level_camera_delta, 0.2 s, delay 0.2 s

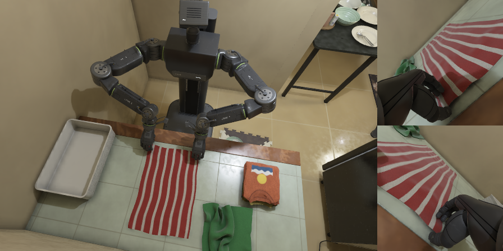R -172 1031 419, 0 100 -1, -19 -1 -98, 30, tips 13 18 104, 18 61 106, 3 61 105, -10 61 102, -23 63 92. L 57 1031 377, 0 100 -1, 18 1 98, 30, tips 13 -18 104, 18 -61 105, 3 -60 105, -11 -61 102, -23 -63 92. Base. Camera 1909, 2 89 46, 100 -2 0

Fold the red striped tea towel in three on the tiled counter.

R500507500500500500501t500500500i500500500m500500500l500500500 L500508500499501500501t500499500i500500500m500500500r500500500l500500500 B500500500
